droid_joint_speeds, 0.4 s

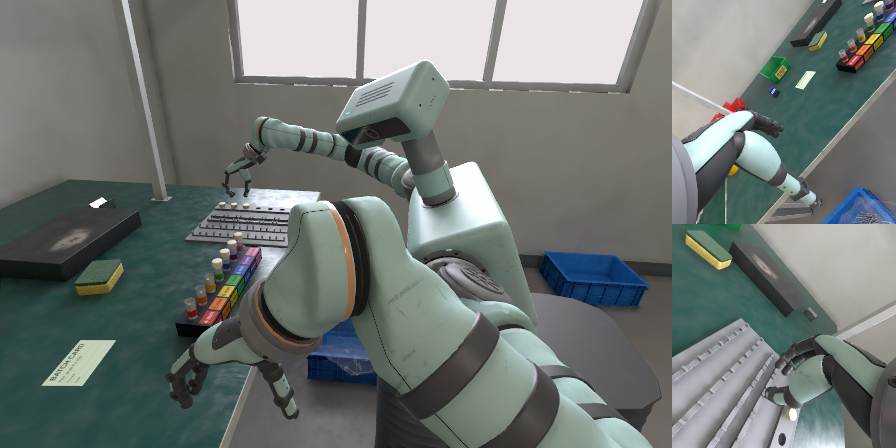R joints 95 75 -47 94 99 -90 63, 689 -270 105, 0 2 -100, 100 9 0, 26, tips 12 20 104, 20 59 105, 6 59 105. L joints -44 74 108 128 140 -103 53, 355 434 194, 0 0 -100, -100 0 0, 81, tips 13 10 103, 18 -89 104, 3 -90 105. Torso joints 47. Base. Camera 224 648 494, 17 -88 -44, -98 -19 1

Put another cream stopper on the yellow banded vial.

[-0.28, 0.09, 0.04, -0.39, -0.23, 0.31, -0.26, 0.67, 0.000, 0.000, 0.000, 0.000, 0.000, 0.000, 0.000, 0.000, 0.000, 0.00, 0.00, 0.00, 0.00, 0.00, 0.00, 0.00, 0.00, 0.000, 0.000, 0.000, 0.000, 0.000, 0.000, 0.000, 0.000, 0.000, 0.000, 0.000, 0.000, 0.000]
